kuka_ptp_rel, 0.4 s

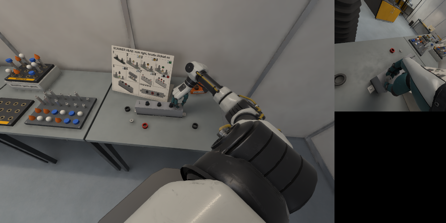R joints 11 51 81 86 -87 -77, 392 -453 914, -1 -1 -100, 32 95 -2, 17, tips 15 30 124, 24 62 125, 6 62 125, -10 40 61, -21 40 55. Torso joints 444. Base. Head -41 53. Camera 47 -54 1539, 45 -40 -80, -66 -75 0

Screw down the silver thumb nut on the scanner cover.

PTP_REL {A1 -20.16, A2 10.25, A3 16.42, A4 -6.75, A5 33.04, A6 41.33}
GRIP(1.8)
SET_ring({ring_x 0.1, ring_y 0.8, ring_z -3.1})
SET_little({little_x -0.1, little_y 0.5, little_z -1.1})
